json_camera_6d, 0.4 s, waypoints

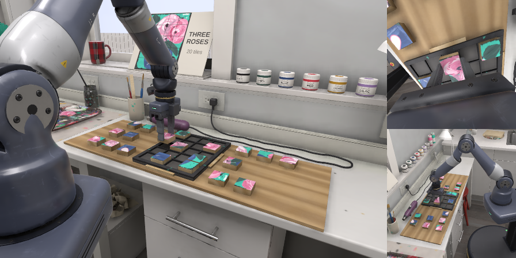R -93 19 855, -2 93 36, 52 -30 80, 44. Base. Camera 381, 1 -94 -35
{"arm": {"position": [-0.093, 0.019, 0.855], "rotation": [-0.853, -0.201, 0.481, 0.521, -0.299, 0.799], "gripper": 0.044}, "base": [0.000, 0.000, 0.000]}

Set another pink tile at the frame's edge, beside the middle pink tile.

{"arm": {"position": [-0.093, 0.029, 0.859], "rotation": [-0.863, -0.191, 0.468, 0.505, -0.309, 0.806], "gripper": 0.034}, "base": [0.000, 0.000, 0.000]}
